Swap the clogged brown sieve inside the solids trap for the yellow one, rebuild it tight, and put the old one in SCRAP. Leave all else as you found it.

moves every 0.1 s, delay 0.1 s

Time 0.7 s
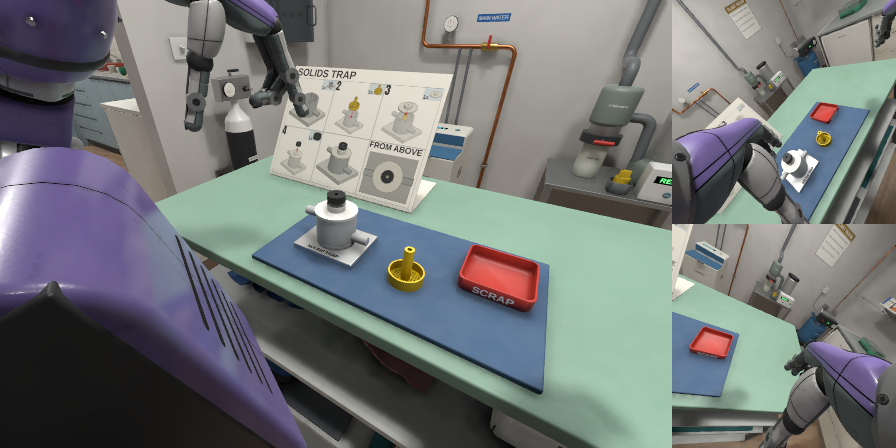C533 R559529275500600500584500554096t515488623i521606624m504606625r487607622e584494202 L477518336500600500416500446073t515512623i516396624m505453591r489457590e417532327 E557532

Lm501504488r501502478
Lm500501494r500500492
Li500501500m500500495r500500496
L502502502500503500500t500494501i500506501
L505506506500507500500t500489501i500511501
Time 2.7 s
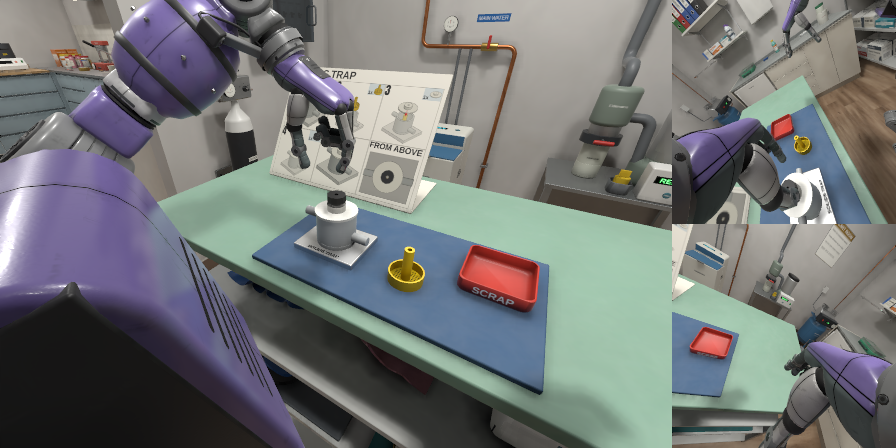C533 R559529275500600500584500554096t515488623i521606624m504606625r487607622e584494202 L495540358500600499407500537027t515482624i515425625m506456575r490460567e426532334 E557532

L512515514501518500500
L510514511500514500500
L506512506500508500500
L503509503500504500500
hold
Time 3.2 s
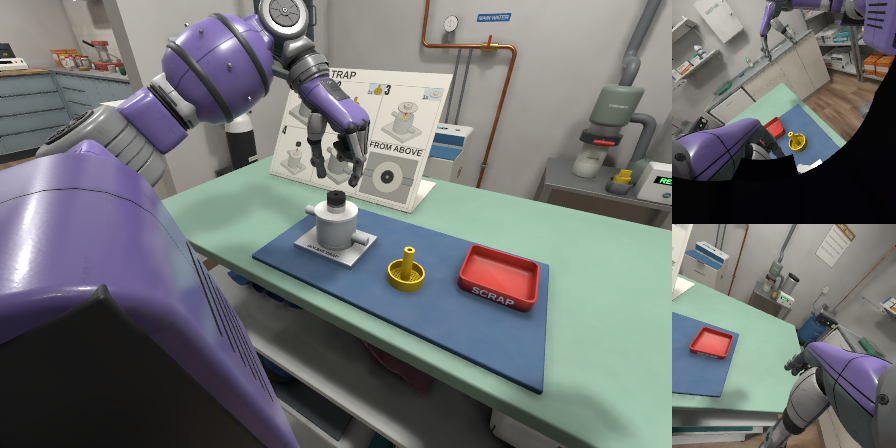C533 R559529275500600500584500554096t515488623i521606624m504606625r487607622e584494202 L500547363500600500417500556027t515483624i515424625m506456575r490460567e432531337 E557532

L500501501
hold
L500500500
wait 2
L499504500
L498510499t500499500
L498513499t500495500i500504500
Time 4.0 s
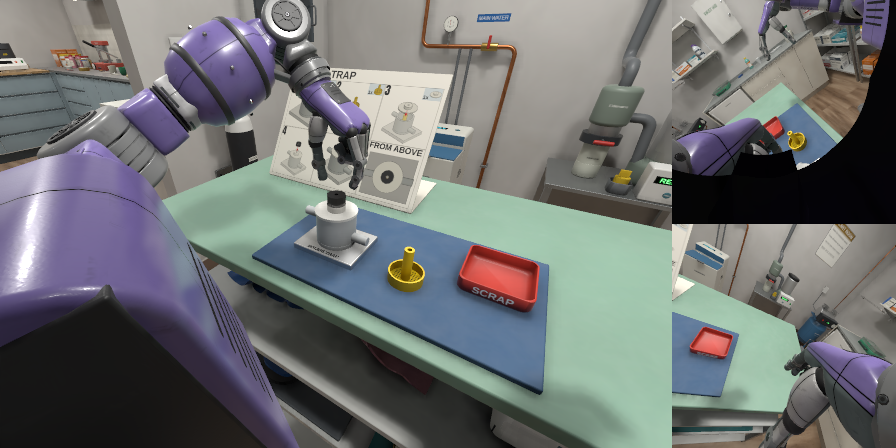C533 R559529275500600500584500554096t515488623i521606624m504606625r487607622e584494202 L500549363500600500417500556027t515483624i515424625m506456575r490460567e431531337 E557532

L499514500
L500512500
L500509500t500497500i500503500
L500506500t500497500
Li500503500
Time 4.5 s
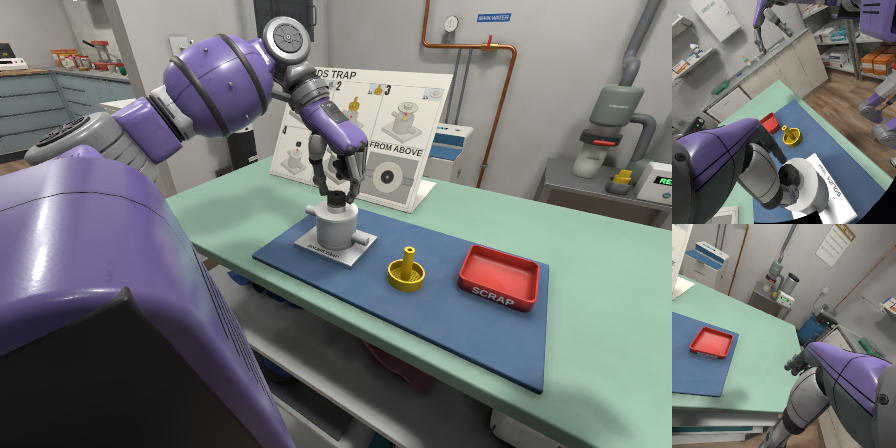C533 R559529275500600500584500554096t515488623i521606624m504606625r487607622e584494202 L499555363500600500417500556020t515477624i516429625m506456575r490460567e429532336 E557532

Lt500497500i500503500
Lt500502500
Li500503500
hold
Lt500499500i500499500r500500499
Lt500491499i500506499m500500498r500500498
Lt501484497i501513497m500500497r500500497
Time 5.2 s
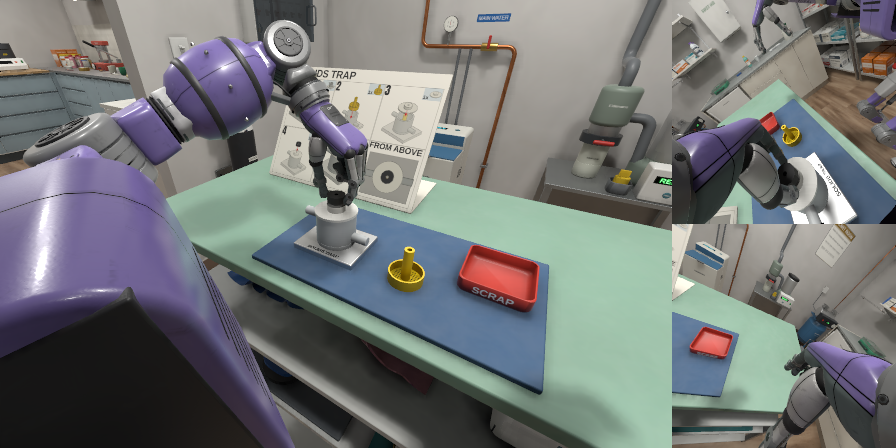C533 R559529275500600500584500554096t515488623i521606624m504606625r487607622e584494202 L499555363500600500417500556017t515476624i516432625m506456574r490460566e429532336 E557532

Lt501485496i501514496m500500497r500500497
Lm500500497r500500497
Lt501484496i502515496m500500497r500500497
Lm500500497r500500497
Lm500500497r500500497
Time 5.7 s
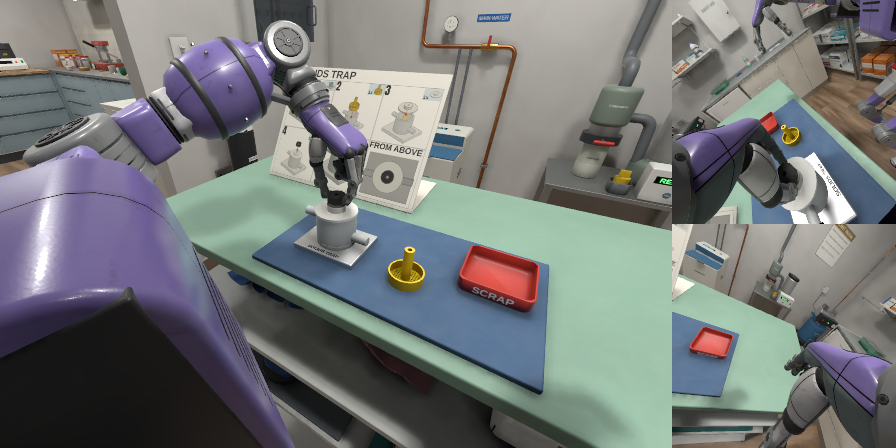C533 R559529275500600500584500554096t515488623i521606624m504606625r487607622e584494202 L499555363500600500417500556015t515475624i515434625m506456569r490460561e429532336 E557532

hold
Lm500500497r500499497
hold
Lm500500497
Lr500499499
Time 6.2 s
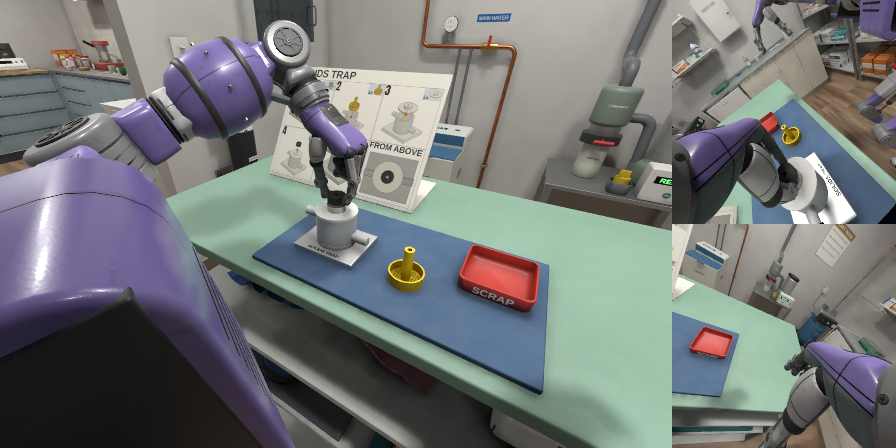C533 R559529275500600500584500554096t515488623i521606624m504606625r487607622e584494202 L499555363500600500417500556015t515475624i515434625m506456564r490459557e429532336 E557532

hold
Lm500499499r500499499
Le500501500
L500500500501495500500e496502497
Re500500500 L500500500501475500500e496537497
L500500500500455500500
L503501500499436499500i502518495r500499500
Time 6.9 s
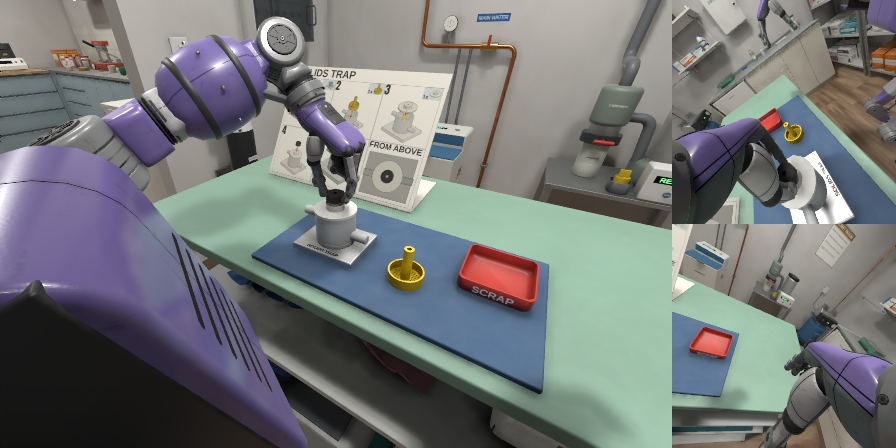C533 R559529275500600500584500554096t515488623i521606624m504606625r487607622e583494202 L496554364499600502410498544014t515472624i515432625m506455563r490457556e426534334 E557532

L510504497498420498500t502485496i503520494
L518503494499408496500
L523500494501404494500t503485496
L520499496503410492500t504484496
L513497498503421493500t505480495i501510497
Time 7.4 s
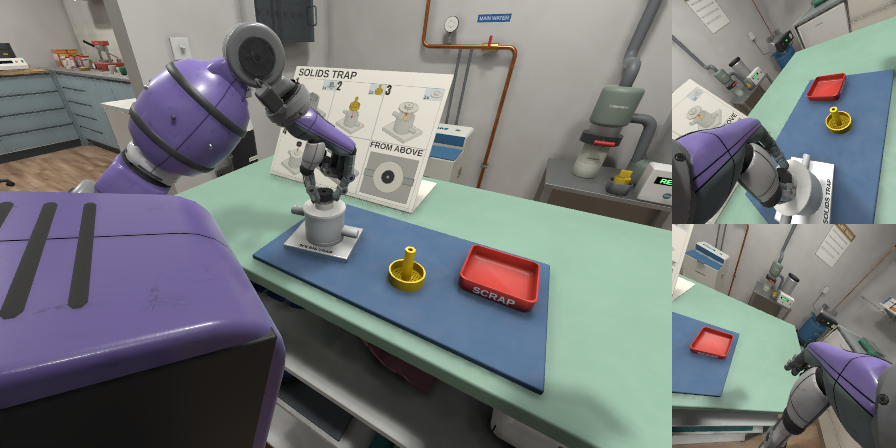C533 R559529275500600500584500554096t515488623i521606624m504606625r487607622e584494202 L498555363496600499423496437001t515468623i517448621m506455563r490457556e426553331 E557532

L505498500502431497500t501485496i500505499
L501500500501440500500
L500500500501443500500t500492497i501506498
L500499500501448499500t499513503i498486504m500501511r500503510
L500499500500468499500t499519503i498480504
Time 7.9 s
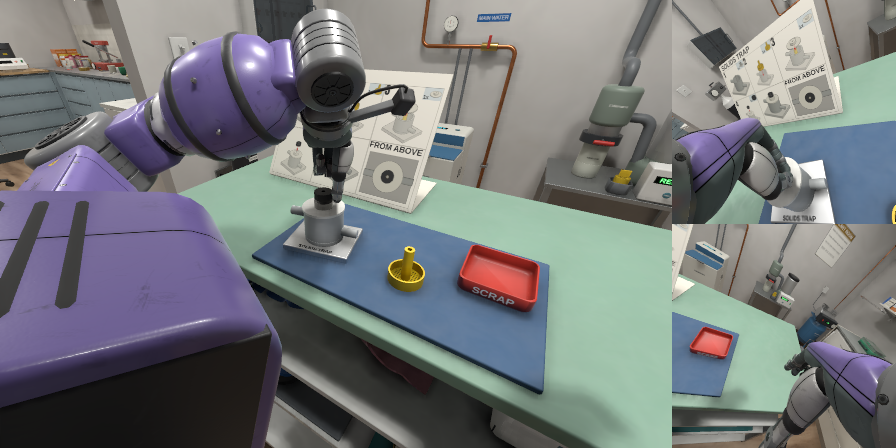C533 R559529275500600500584500554096t515488623i521606624m504606625r487607622e584494202 L499555363500600500523500403000t515461622i517447622m507456566r490458558e432526336 E557532

L500500500500494500500t499519503i498480503r500503507
L499501501499523500500t500511501i499483501r500500503
L499500500499545500500i498487500r500500501
L499500500500556499500i499495500
L500500500501557499500i500502500
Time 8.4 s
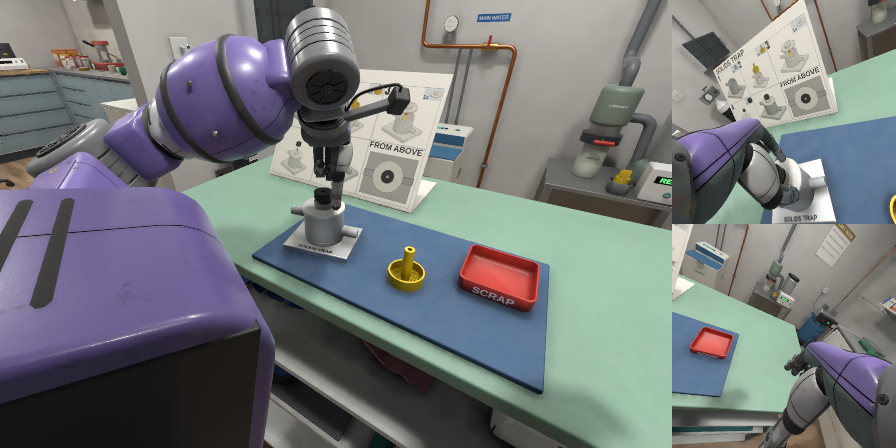C533 R559529275500600500584500554096t515488623i521606624m504606625r487607622e584494202 L499555363500600499478499402025t515480625i514423625m507456574r490460566e428543334 E557532

L500500500501556500500
L500500500500557500500
L500500501500557500500
L500501501500557500500i500501500
L500500500501558500500
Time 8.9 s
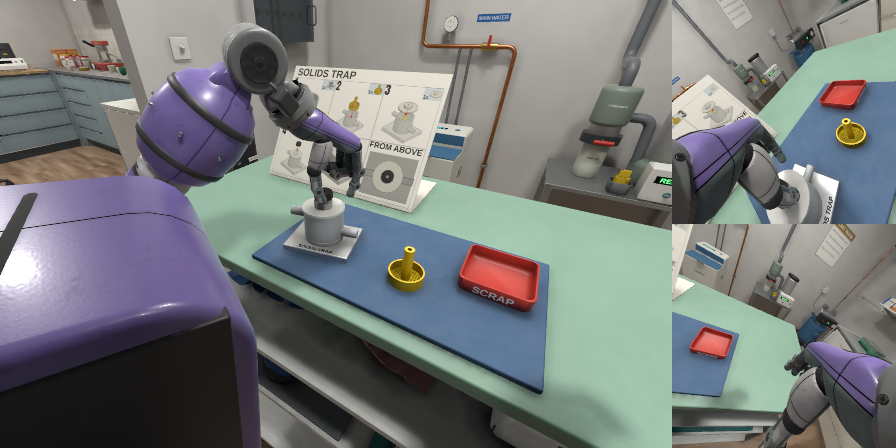C533 R559529275500600500584500554096t515488623i521606624m504606625r487607622e584494202 L499555363500600499405499468024t516480625i515426625m507456574r490460566e428556332 E557532

L500500500501558500500i500503500
L500501502500558500500i500505500
L499501503500551500500
L499502503500532499500i500505500
L500503502500511500500i500505500
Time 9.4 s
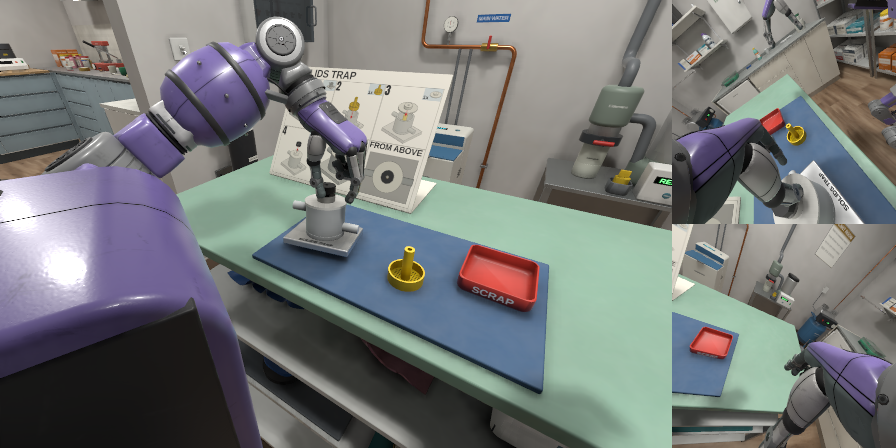C533 R559529275500600500584500554096t515488623i521606624m504606625r487607622e584494202 L499554363501600500416501554020t521479624i515431625m507456574r490460566e430535336 E557532

L500504502500501501500i500505500
L500503502500492501500i500505500
L500504501500473501500i500505500e497540496
L500503501500454501500i500505500e496553492
L500502501500445501500i501505500
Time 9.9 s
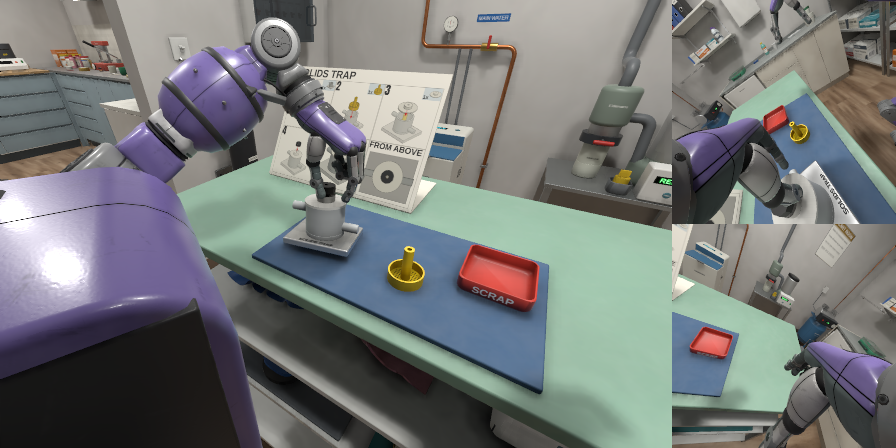C533 R559529275500600500584500554096t515488623i521606624m504606625r487607622e584494202 L499555362500600500403500524017t520479625i515439626m507456574r490460566e429547334 E557532

L500501501500442500500i501505500
L500499501501443500500i501505500
L500499501501445500500i500505500
L500500500500444500500i500505500
L500500499499444500500t500494499i500503499
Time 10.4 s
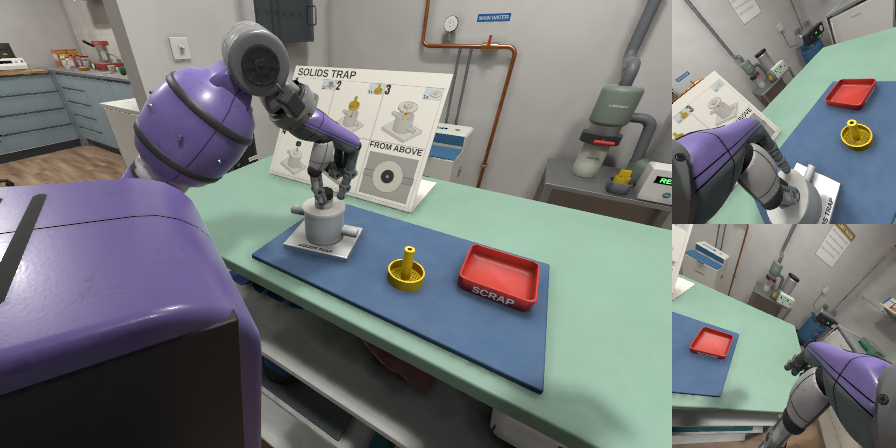C533 R559529275500600500584500554096t515488623i521606624m504606625r487607622e584494202 L499555363500600500430500428014t515480625i516446626m507456574r490460566e427555331 E557532

L501500499500444500500t500487498i501509497m500500499r500500498
L501500500500445500500t500493500i501502499m500500501r500499500
L500500500500444500500t500496501m500500501r500500501
L500499500500449500500t500496501i498486503r500500501
L500500500500468500500t500501500i497477503
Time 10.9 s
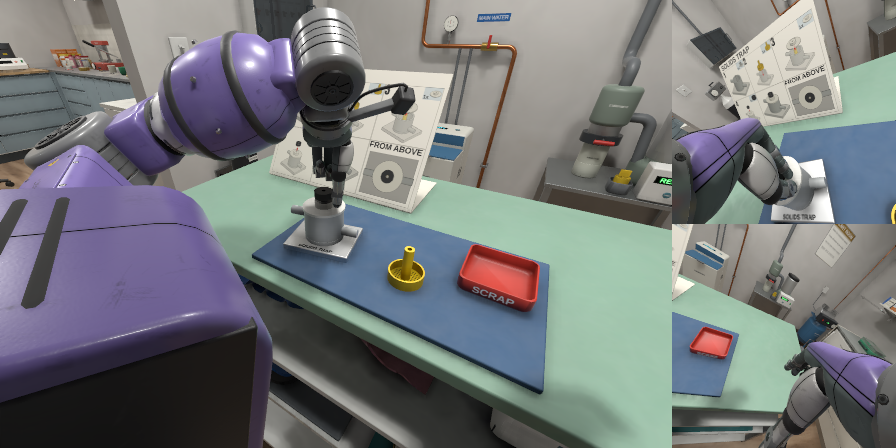C533 R559529275500600500584500554096t515488623i521606624m504606625r487607622e584494202 L499555363499600500523500403001t515470625i518452624m507456575r490460566e432525336 E557532

L500500500500493499500t500508500i498476501
L499500501500523499500t500510500i499479499
L498501501500546500500i498479499
L499501501500556499500i498485499e486576491
L500500500500558499500i499496500
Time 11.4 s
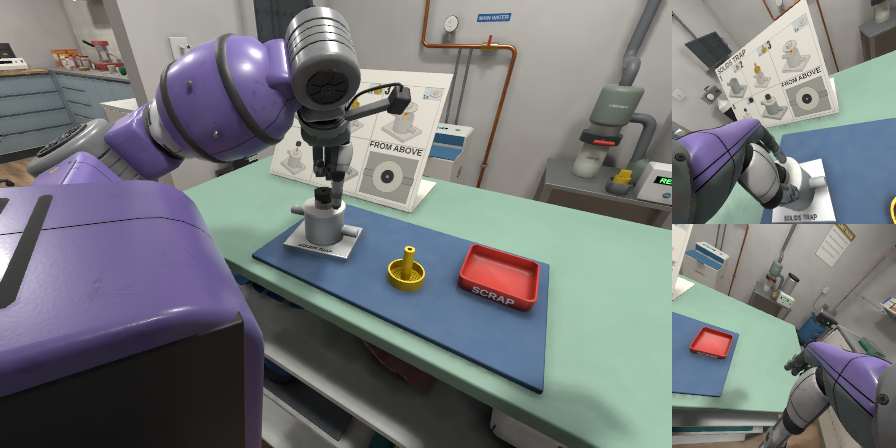C533 R559529275500600500584500554096t515488623i521606624m504606625r487607622e584494202 L499555363500600499479499402024t515479624i515423624m507456575r490460566e428543334 E557532

L500500500500557500500t500501500i500503501
L500500500501557500500
L500500501501557500500i500504501
L500500500500558500500i500502500
L500500500500557500500
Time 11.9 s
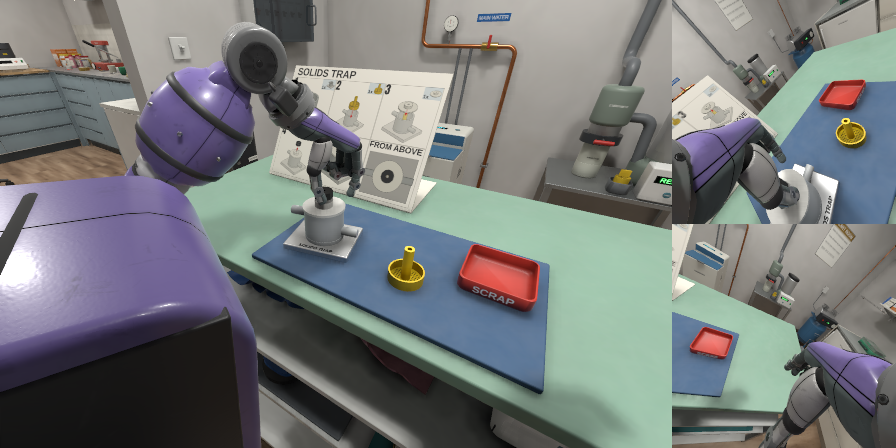C533 R559529275500600500584500554096t515488623i521606624m504606625r487607622e584494202 L499555363500600499405499469024t515480625i515426626m507456575r490460566e428555332 E557532

L500500500501557500500t499497500i500504500
L500500501501558500500t496495500i500505500
L500501503500553500500i500505500
L500503504500531500500t494495500i500506500
L500503503500511500500t494496500i500505500
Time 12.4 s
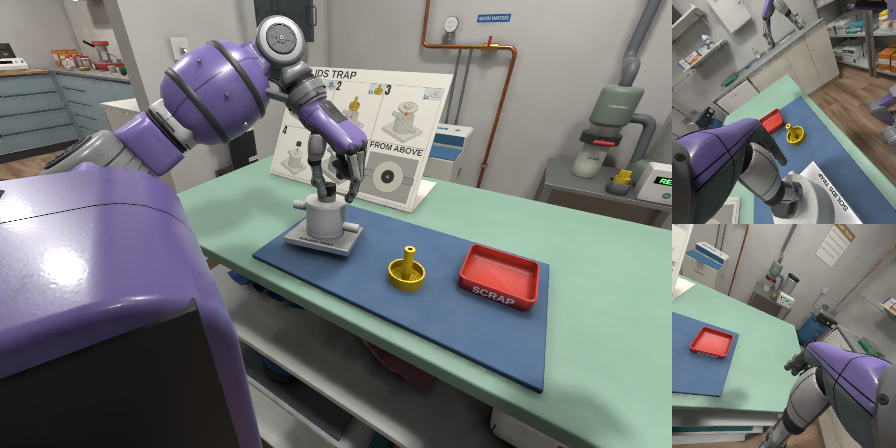C533 R559529275500600500584500554096t515488623i521606624m504606625r487607622e584494202 L499554363500600500416500554016t521475625i515432626m507456575r490460566e430534336 E557532

L500503501500502500500t494496500i500506500
Lt495495500i501506500
Lt495495500i500506500
Lt496495500i501506500
Lt497495500i501506500
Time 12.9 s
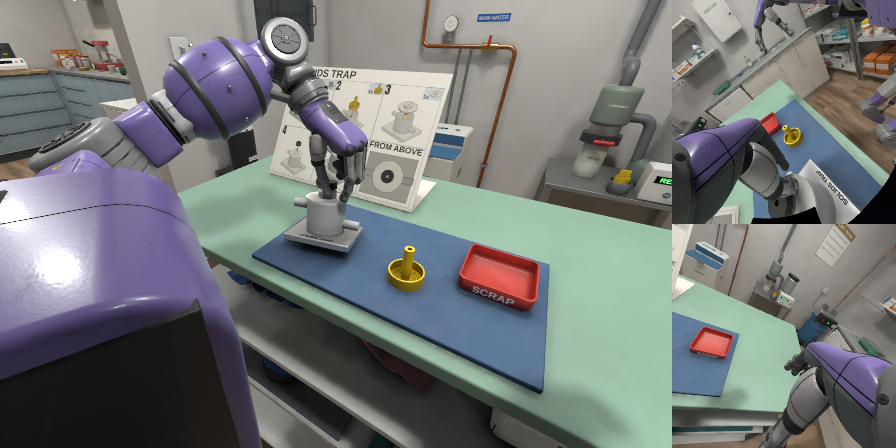C533 R559529275500600500584500554096t515488623i521606624m504606625r487607622e584494202 L499554363501600500417501555004t518468625i516441626m507456575r490460566e430534336 E557532

Lt497494500i501506500
Lt497494500i501506500
Lt496495499
Li500503499
Lt497494498i501508498m500500499r500500499
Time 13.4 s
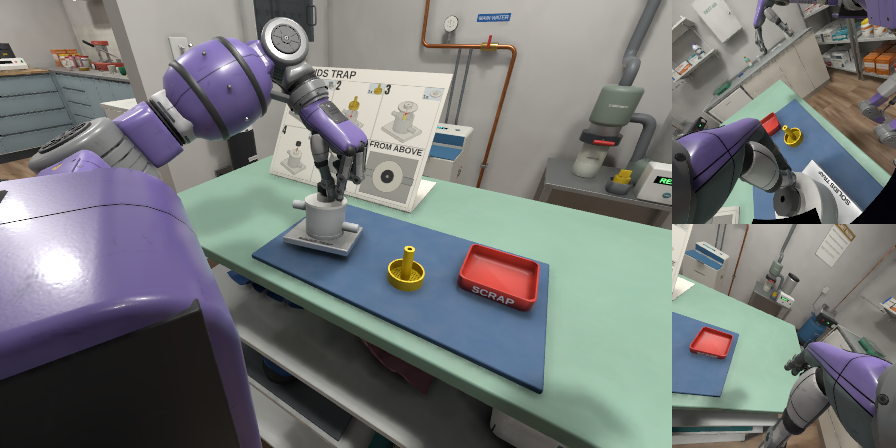C533 R559529275500600500584500554096t515488623i521606624m504606625r487607622e584494202 L499554363501600500417501555000t518460625i517448626m507456575r490460566e430534336 E557532

Lt498488496i502513495m500500497r500500497
L499502500t499485494i503515494
L499502499t497495498i501506498m500500497r500500497
L498502498t496498498i498504498m500500497r500500497
L498501497i495504498m500500497r500500497
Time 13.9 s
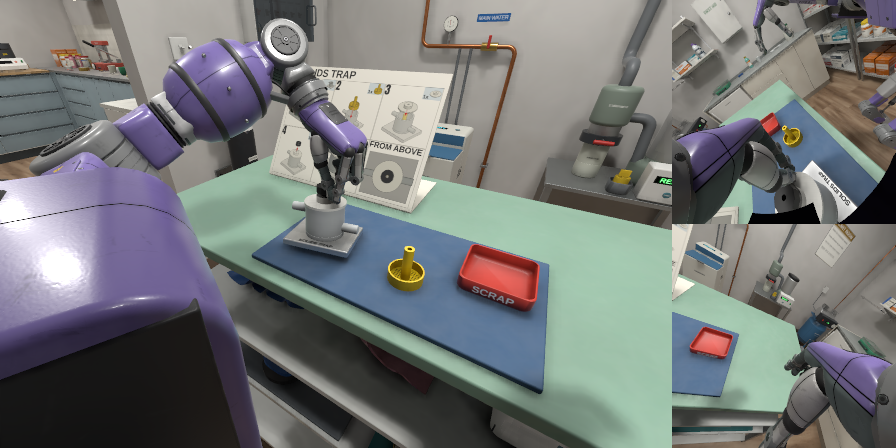C533 R559529275500600500584500554096t515488623i521606624m504606625r487607622e584494202 L499555362501600500417501555000t519459624i519448626m507456570r490460562e430535336 E557532

L498501497m500500497r500499498
L498501497
L498502497i501504499
L498502497
L499502497t498499500
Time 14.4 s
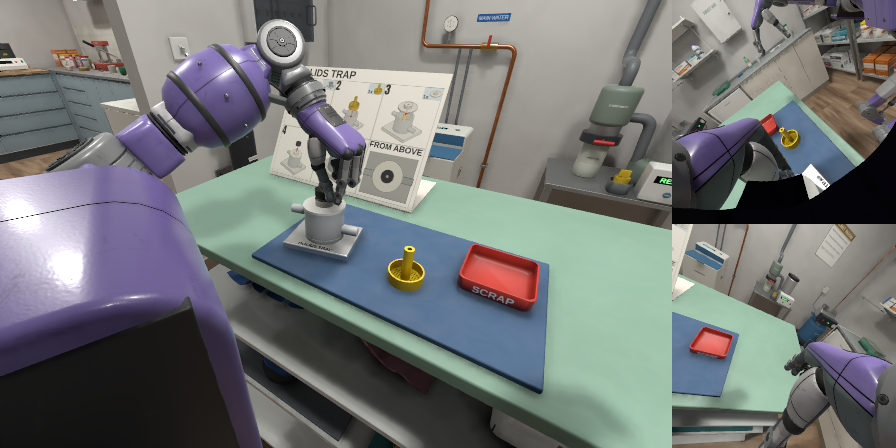C533 R559529275500600500584500554096t515488623i521606624m504606625r487607622e584494202 L498555360501600500417501555000t518459623i517448626m507456568r490459560e430539336 E557532

L499502498t497499499
L500501497
L501499496t498498499
L502494496
L503490496
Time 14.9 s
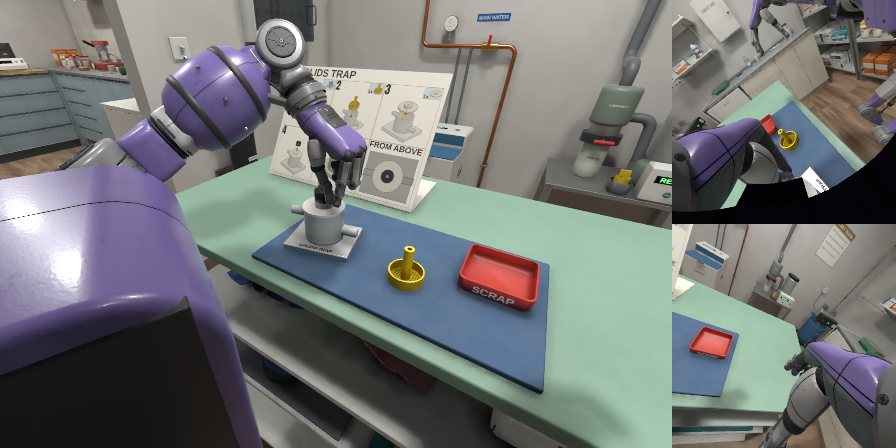C533 R559529275500600500584500554096t515488623i521606624m504606625r487607622e584494202 L499554358500600500417500555000t516460623i517449626m507456568r490459560e430539336 E557532

L502487498
L501485500m500500501
L500484500t499502500i500498500r500500501
L499485500t498513501i498486502m500500504r500501504
L499488501t499522501i498474502m500500506r500501505
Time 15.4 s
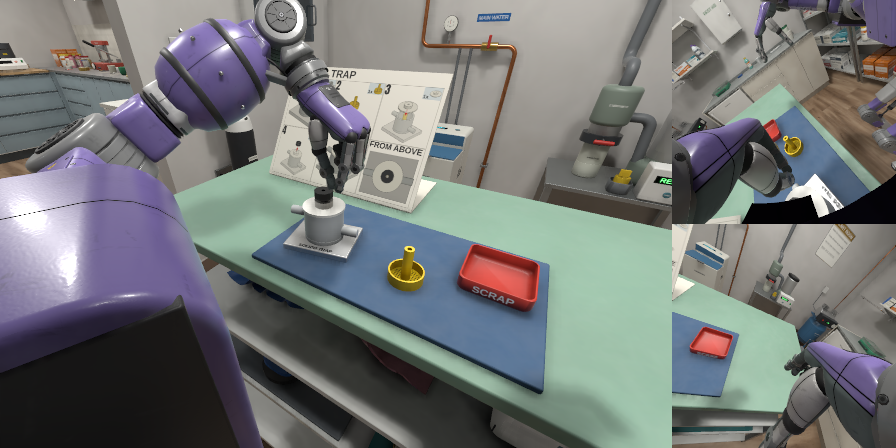C533 R559529275500600500584500554096t515488623i521606624m504606625r487607622e584494202 L499546358500600500417500555000t516464624i517445626m507456569r490459561e430532336 E557532

L500491501t499520500i498477499r500501505
L500495501t500512500i499487498
Lr500500501
Li500499500
hold
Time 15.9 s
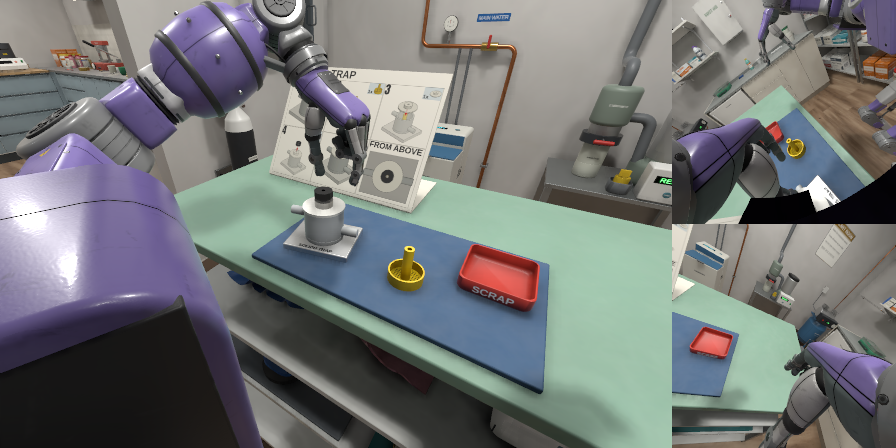C533 R559529275500600500584500554096t515488623i521606624m504606625r487607622e584494202 L499544358500600500417500555029t515483624i515423626m507456574r490460566e430529336 E557532

Lt500499500i500501500
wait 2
R500500499 L501500500 B500500501
R501500498 L503500499500501500500 B500500502
R502500497500501500500 L505500499 B500500504
R503500496500502500500 L507500499500501500500 B500500507
R504500495500502500500 L509500499500502500500 B500500509
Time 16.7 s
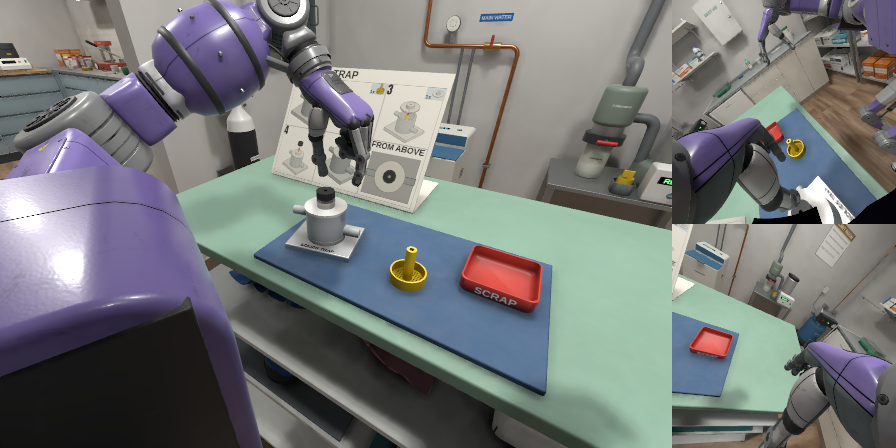C533 R560529274500600500585500553096t515488623i521606624m504606625r487607622e584494201 L501544358500600500417500556029t515483624i515423626m507456574r490460566e430526336 E557532

R505500493500502500500 L510500498500503500500 B500500510
R505500492500503500500 L512500497 B500500512
R506500491500503500500 L514500496500503500500 B500500514
R506500490500503500500 L516500496500504500500 B500500516
R507500489500503500500 L518500496500503500500 B500500518
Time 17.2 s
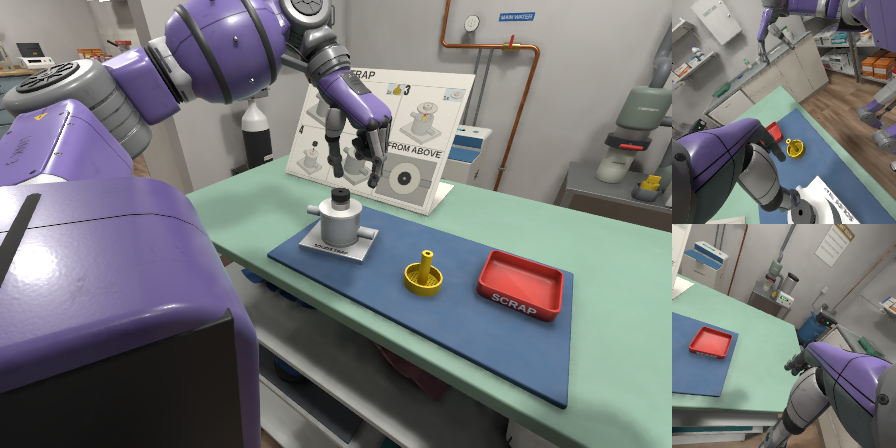C533 R563529270500600500587500549096t515488623i521606624m504606625r487607622e585494197 L508544356500600500421500561028t515483624i515423626m507456574r490460566e434517335 E557532

R507500488500504500500 L520499495500503499500 B500500519
R508500487500504500500 L520500494500504499500 B500500520
R508500486500504500500 L521500494500504500500 B500500521
R508500486500505500500 L522500493500504500500 B500500522
R507500485500505500500 L523500492500505500500 B500500523
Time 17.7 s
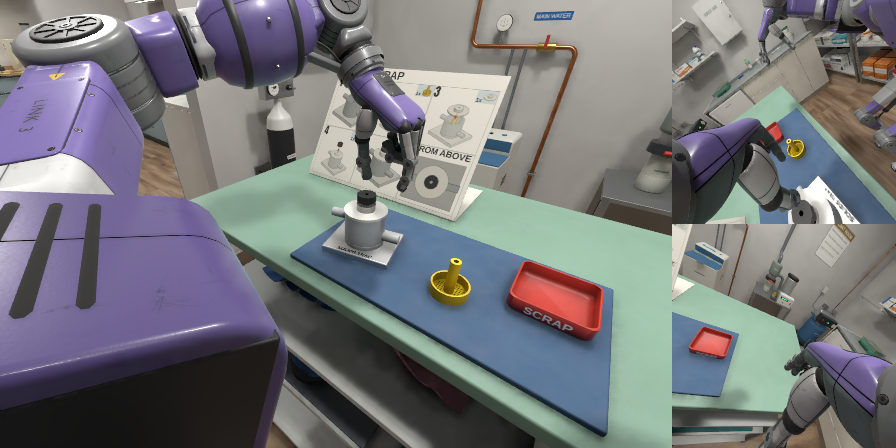C533 R567529263500600501591500542096t515488623i521606624m504606625r487607622e586496191 L519544353500600500425500566028t515483624i515423626m507456574r490460566e442508336 E557532

R507500484499505500500 L522500492500505500500 B500500524
R507500484499505500500 L523500492500505499500 B500500524
R508500484500505500500 L523500491500505499500 B500500524
R507500483500505500500e500500483 L523500490500505500500 B500500524
R507500483500505500500 L523500490500505500500 B500500524
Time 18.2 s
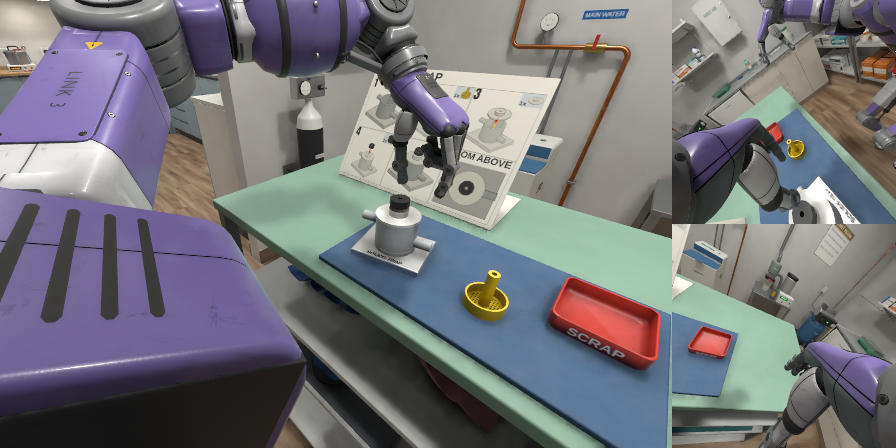C533 R571529254500600500594500534096t515488623i521606624m504606625r487607622e587497183 L531544349500600500432500573028t515483624i515423626m507456574r490460566e453502336 E557532

R506500483500505500500 L523500490500505500500 B500500524
R506500484500505500500 L522501490500504500500 B500500524
R506500484500505500500 L522500489500504500500 B500500524
R505500484499504500500 L520500489500505499500 B500500523
R504500484499504500500 L520500489500505499500 B500500522
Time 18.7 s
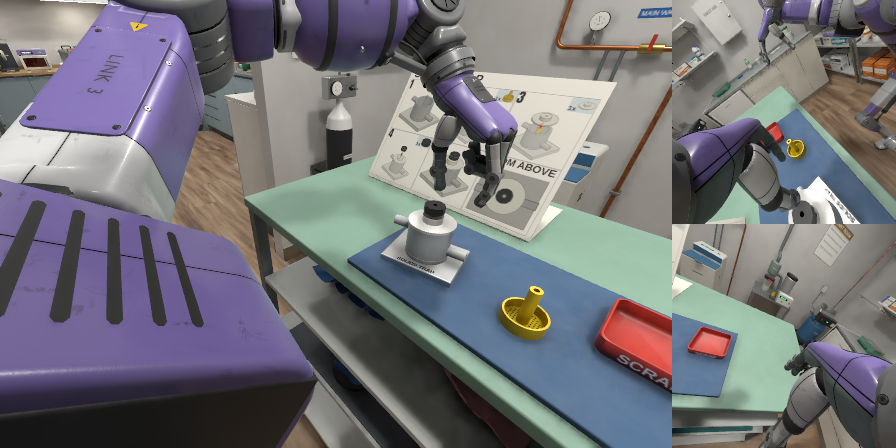C533 R574529245500600500597500525096t515488623i521606624m504606625r487607622e587498175 L543544343500600500438500579028t515483624i515423626m507456574r490460566e464498336 E557532

R504500485500504500500 L519500490500504500500 B500500521
R504500487500504500500 L517500490500503500500 B500500519
R504500487500504500500 L516500490500503500500 B500500518
R503500488500503500500 L514500491500504500500 B500500517
R502500489500503500500 L513500492500503500500 B500500515
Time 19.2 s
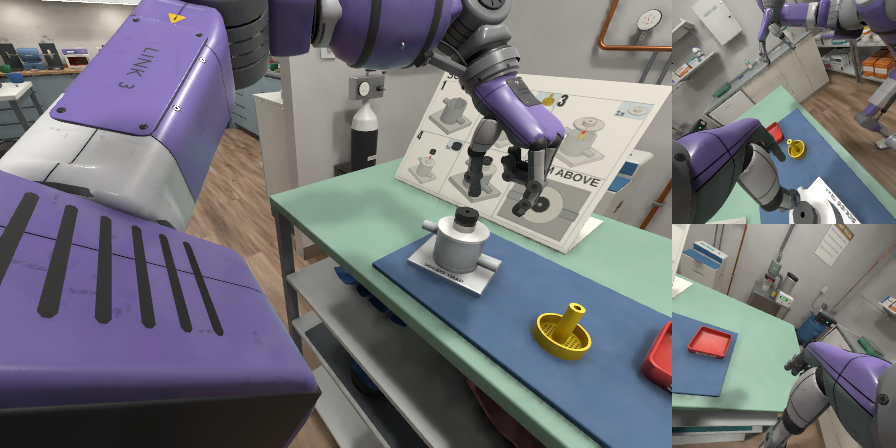C533 R576529238500600500598500518096t515488623i521606624m504606625r487607622e587500169 L552544338500600500444500583028t515483624i515423626m507456574r490460566e474497335 E557532

R502500491500503500500 L511500493500503500500 B500500513
R502500492 L509500493 B500500511
R501500494500502500500 L508500495500502500500 B500500510
R501500495 L507500496 B500500508
R501500496e498499495 L504500497 B500500505
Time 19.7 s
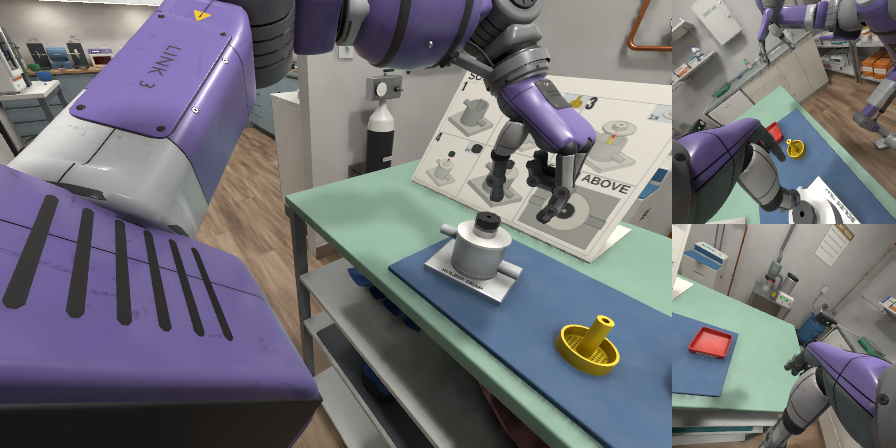C533 R577529234500600501599500515096t515488623i521606624m504606625r487607622e586501166 L557544335500600500447500585028t515483624i515423626m507456574r490460566e479497334 E557532

R501500497e498499496 L502500498 B500500503
R500500499499501500500e499498499 L501500498500501500500
R500500500
R500500500500500500500
hold
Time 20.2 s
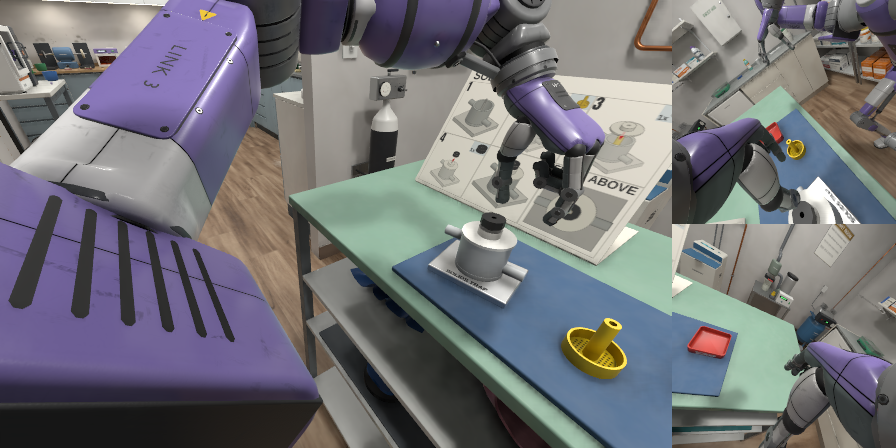C533 R577529233500600500599500514096t515488623i521606624m504606625r487607622e586500165 L558544334500600500448500586028t515483624i515423626m507456574r490460566e479496334 E557532

hold
E492500
E468502
E435504
E404505
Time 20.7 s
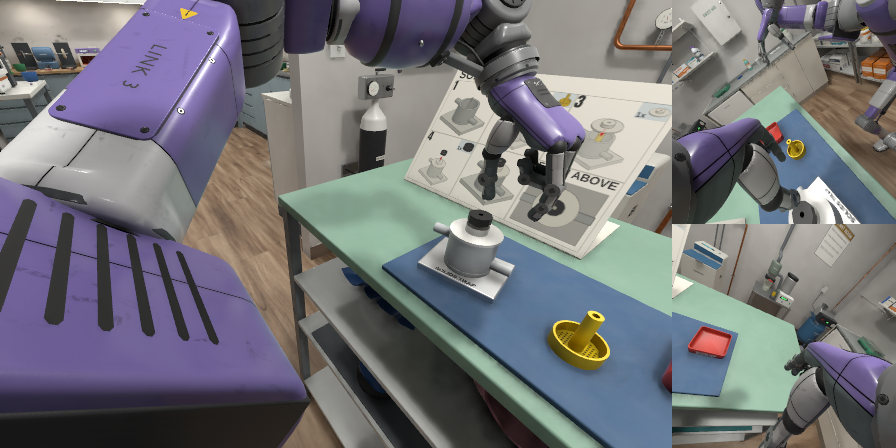C533 R576529241500600500597500524096t515488623i521606624m504606625r487607622e592500175 L546544340500600500439500580028t515483624i515423626m507456574r490460566e469496331 E551532

E390506
E395506
E420505
hold
hold
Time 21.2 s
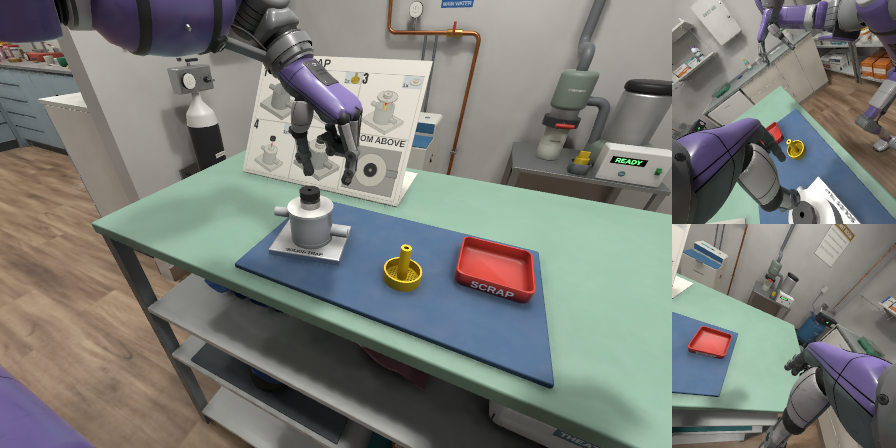C535 R563528276500600500574500567096t515488623i521606624m504606625r487607622e608499224 L490543349500600500409500542028t515483624i515423626m507456574r490460566e425496305 E523534

hold
hold
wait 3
Le499503502
Le495511504
Le493516506
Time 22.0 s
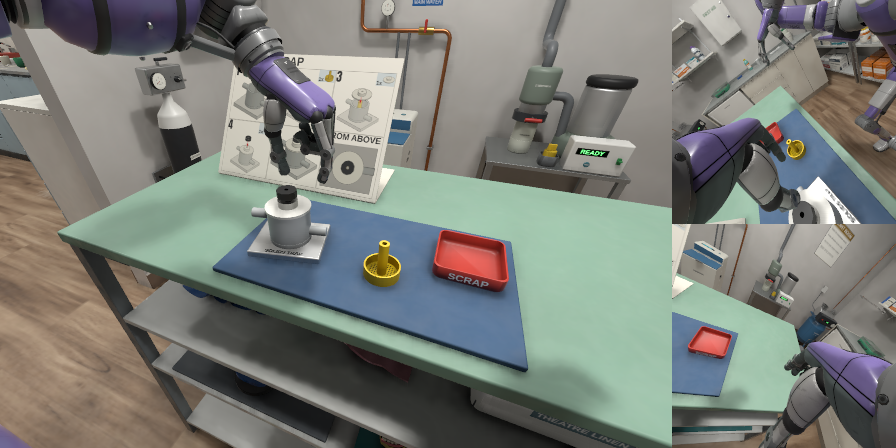C535 R562528278500600500573500568096t515488623i521606624m504606625r487607622e608499227 L488543349500600500408500540028t515483624i515423626m507456574r490460566e423498304 E522534

Le494519508
Le494519507
Le496519507
Le497519507
Le498520507
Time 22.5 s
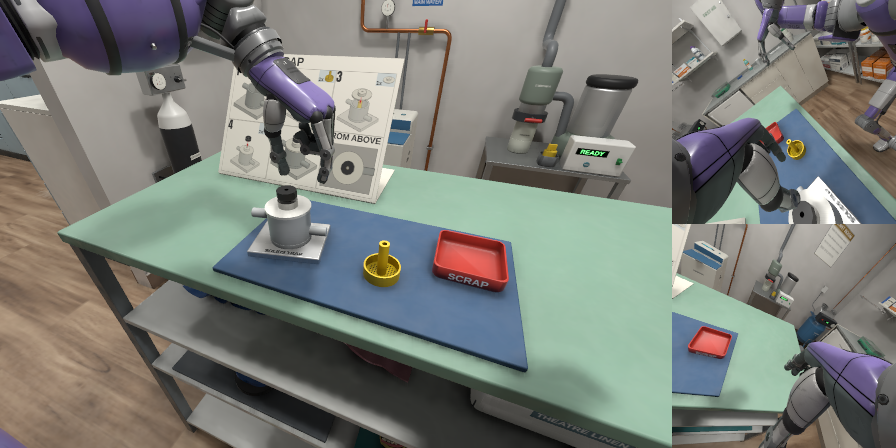C535 R562528278500600500573500568096t515488623i521606624m504606625r487607622e608499227 L488543349500600500408500540028t515483624i515423626m507456574r490460566e420508308 E522534

Le499520507
Le500518506
hold
hold
hold
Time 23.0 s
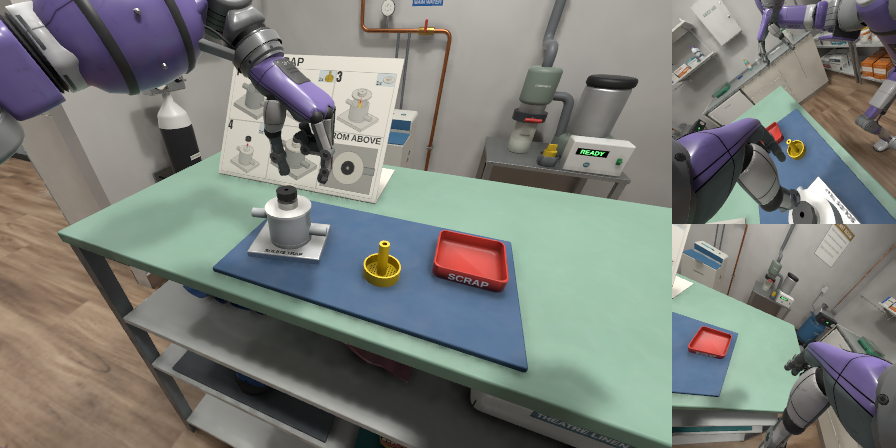C535 R562528278500600500573500568096t515488623i521606624m504606625r487607622e608499227 L487543349500600500408500540028t515483624i515423626m507456574r490460566e420514310 E522534

L496501504500497500500
L492502509500494500500
L487504513500490500500
L485505515500488500500
L489506511500491500500
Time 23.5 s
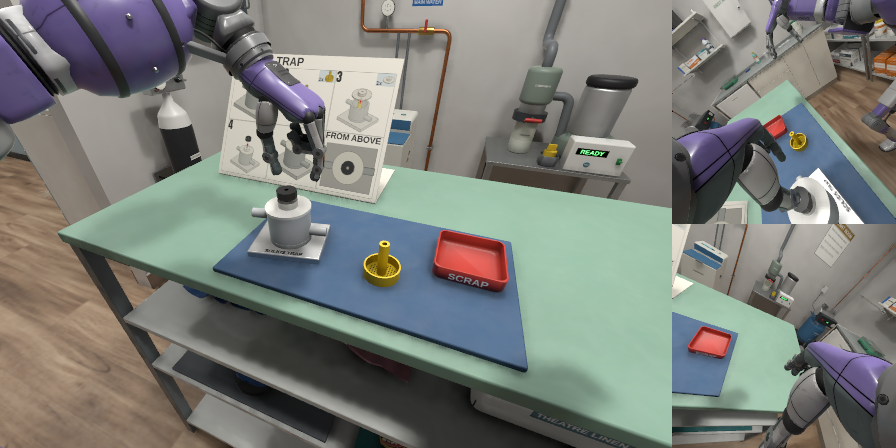C535 R562528278500600500573500568096t515488623i521606624m504606625r487607622e608499227 L483545354500600499404500528028t515483624i515423626m507456574r490460566e417515309 E522534

L494507506
L498505502500498500500
L499503501
hold
hold
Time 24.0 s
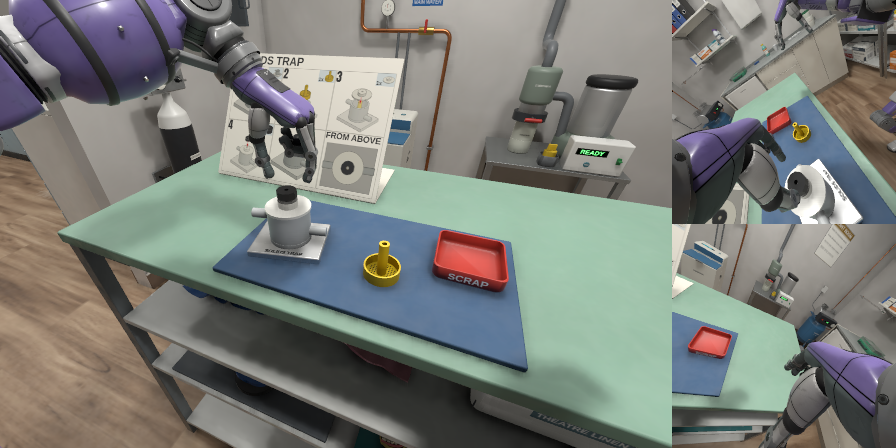C535 R562528278500600500573500568096t515488623i521606624m504606625r487607622e608499227 L481547355500600500403500523028t515483624i515423626m507456574r490460566e416516308 E522534

hold
L498505501
L496510501t500497500i500504500
L496513501t500495500i500506500
L498513500i500506500
L500511500t500496500i500506500
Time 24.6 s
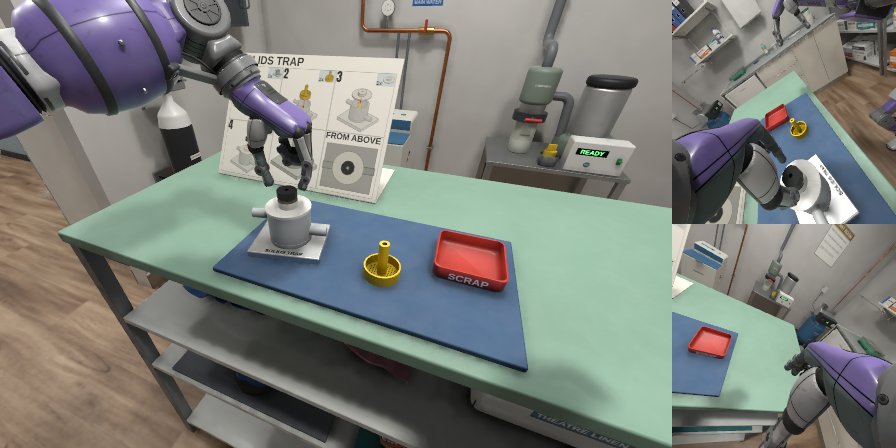C535 R562528278500600500573500568096t515488623i521606624m504606625r487607622e608499227 L480552356500600499403500523022t515479624i515428626m507456574r490460566e414518308 E522534

L501508500t500496500i500506500
L500505500t500496500i500506500
Lt500496500i500501500
Lt500499500
Lt501497499i501508498
L500500500500496500500t501493498i502513497m500500497r500500497
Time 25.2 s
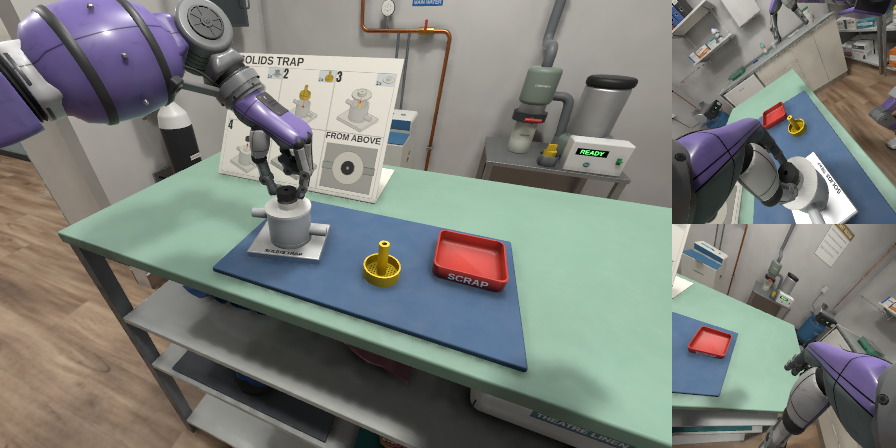C535 R562528278500600500573500568096t515488623i521606624m504606625r487607622e608499227 L480554356500600500403500523017t515475624i515431626m507456574r490460566e414519308 E522534

L500500500500477500500t501490498i502516496
L499500500501456500500t501489498i501514497m500500497r500500497e469501480
L498500500501447500500m500500497r500500497
L499500500500446499500m500500497e477490479
L500500500500448499500t501491498i502514496m500500497r500500497
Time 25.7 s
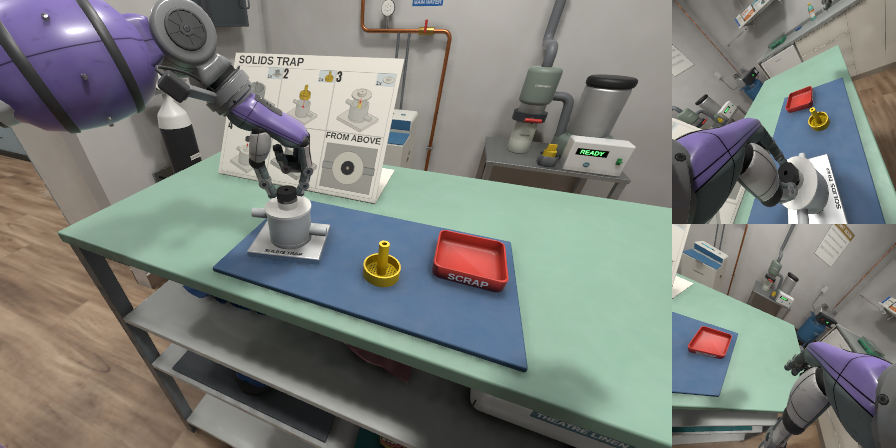C535 R562528278500600500573500568096t515488623i521606624m504606625r487607622e608499227 L480554356499600500407499464014t515474624i515433626m507456570r490460562e402517300 E522534

L500500500500450500500
L500500500500449500500m500500497r500499497
L500500499500447500500
L500500499500446500500m500500497r500499498e524480511
L500500500500444500500
